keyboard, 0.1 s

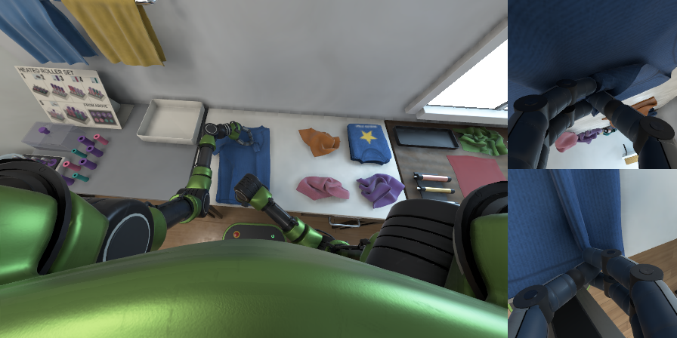R 23 786 182, 47 88 -2, 88 -47 -11, 0, tips 0 -2 144, 12 -1 146, -12 0 146. L -17 789 524, 70 71 -3, 40 -35 85, 0, tips 0 6 146, 12 -5 147, -12 -6 147. Base. Head 3 66. Camera 1600, 0 91 41, 100 0 0

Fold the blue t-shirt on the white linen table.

L> a2 r2 w1
